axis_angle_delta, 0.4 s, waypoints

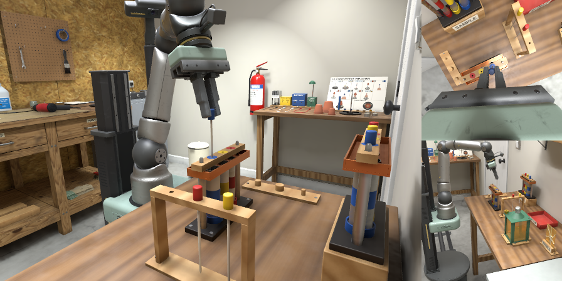R 407 -184 244, 31 -11 -94, -34 -94 0, 12. Camera 691 -622 312, -53 81 -24, 84 54 -2

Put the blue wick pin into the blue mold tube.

position: 0.0 0.0 -7.0; gripper: 0.0
